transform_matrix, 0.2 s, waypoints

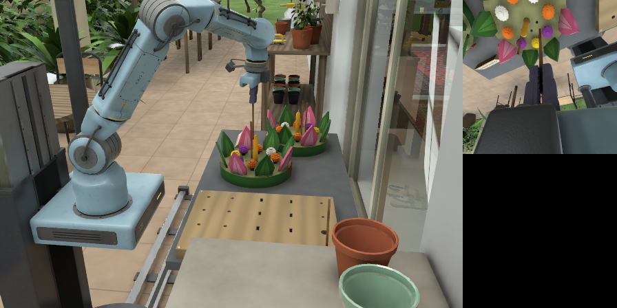R 472 263 242, -6 1 -100, -25 -97 0, 4. Base. Camera 576 -1049 629, -12 91 -40, 99 13 -1
matrix: 0.966 -0.254 -0.058 0.472 -0.253 -0.967 0.013 0.263 -0.059 0.002 -0.998 0.242; gripper: 0.004
base: 0.000 0.000 0.000

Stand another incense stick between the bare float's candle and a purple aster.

matrix: 0.966 -0.252 -0.061 0.464 -0.252 -0.968 0.016 0.274 -0.063 0.000 -0.998 0.217; gripper: 0.001
